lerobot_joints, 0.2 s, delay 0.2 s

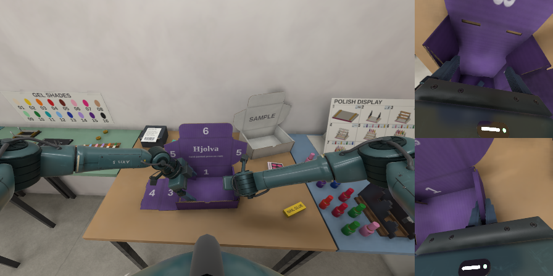R joints 77 27 -119 98 -151 57 -79, 509 -110 860, 57 2 -82, 3 -100 0, 9. L joints 76 31 -110 86 -86 37 -40, 483 56 874, 9 -47 -88, 100 3 8, 102. Torso joints 496. Base. Head 0 40. Camera 114 0 1433, 77 0 -64, 0 -100 0
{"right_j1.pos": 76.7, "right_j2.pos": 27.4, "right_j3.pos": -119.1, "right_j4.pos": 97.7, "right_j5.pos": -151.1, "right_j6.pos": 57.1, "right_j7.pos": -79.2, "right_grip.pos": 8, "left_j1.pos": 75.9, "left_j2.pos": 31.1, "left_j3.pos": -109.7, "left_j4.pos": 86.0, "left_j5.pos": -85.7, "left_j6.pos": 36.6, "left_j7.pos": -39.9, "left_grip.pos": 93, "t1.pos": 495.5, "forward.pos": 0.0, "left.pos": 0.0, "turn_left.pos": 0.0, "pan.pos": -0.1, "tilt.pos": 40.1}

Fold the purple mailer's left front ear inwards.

{"right_j1.pos": 76.5, "right_j2.pos": 27.2, "right_j3.pos": -119.3, "right_j4.pos": 97.4, "right_j5.pos": -150.8, "right_j6.pos": 57.1, "right_j7.pos": -79.3, "right_grip.pos": 6, "left_j1.pos": 76.8, "left_j2.pos": 32.5, "left_j3.pos": -109.4, "left_j4.pos": 87.4, "left_j5.pos": -85.3, "left_j6.pos": 37.3, "left_j7.pos": -40.1, "left_grip.pos": 54, "t1.pos": 495.3, "forward.pos": 0.1, "left.pos": 0.1, "turn_left.pos": 0.0, "pan.pos": -0.1, "tilt.pos": 40.1}
